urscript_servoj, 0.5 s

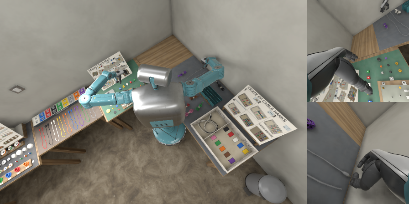R joints 67 60 -98 61 106 -19 -30, 537 -494 59, 4 -13 -99, 95 30 0, 11, tips 17 29 106, 17 65 108, 7 44 74. L joints 45 106 -45 133 98 -41 -3, 348 346 308, 0 0 -100, -83 56 0, 96, tips 15 12 123, 21 -106 124, 4 -106 125. Torso joints 376. Base. Camera -431 -110 1450, 39 14 -91, -5 -98 -17
servoj([1.1738, 1.0460, -1.7049, 1.0579, 1.8465, -0.3355, -0.5223]) # right
rq_move(226) # right
set_thumb([0.017, 0.029, 0.106]) # right
set_index([0.017, 0.065, 0.108]) # right
set_middle([0.007, 0.044, 0.074]) # right
servoj([0.7777, 1.8548, -0.7930, 2.3281, 1.7155, -0.7217, -0.0604]) # left
rq_move(0) # left
set_thumb([0.015, 0.012, 0.123]) # left
set_index([0.021, -0.106, 0.124]) # left
set_middle([0.004, -0.106, 0.125]) # left
set_torso([0.376])
set_base([0.000, 0.000, 0.0000])

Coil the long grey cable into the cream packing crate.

servoj([0.9531, 0.8881, -1.4644, 0.7871, 2.0457, -0.3479, -0.8761]) # right
rq_move(225) # right
set_thumb([0.017, 0.028, 0.106]) # right
set_index([0.018, 0.065, 0.108]) # right
set_base([0.000, 0.000, -0.0003])
